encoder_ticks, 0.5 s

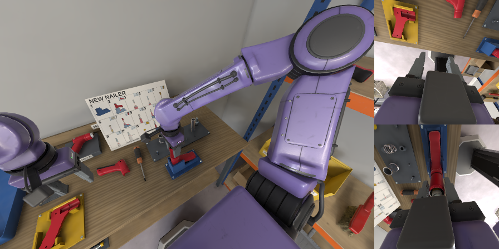R joints 159 28 30 128 -26 -64 154, 385 -161 172, 0 0 -100, -100 -6 0, 40. L joints 142 43 59 119 -25 -98 90, 399 142 252, 2 1 -100, -6 -100 -1, 56. Torso joints 704. Base. Head -34 46. Camera 116 -45 621, 57 -39 -72, -57 -82 0
3859,2365,2384,3499,1758,1320,3806,40,3666,2541,2725,3402,1760,930,3071,56,704,0,0,2048,1656,2572

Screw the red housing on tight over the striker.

3792,2455,2457,3498,1685,1234,3509,40,3666,2539,2725,3400,1761,929,3071,56,703,0,0,2048,1657,2571
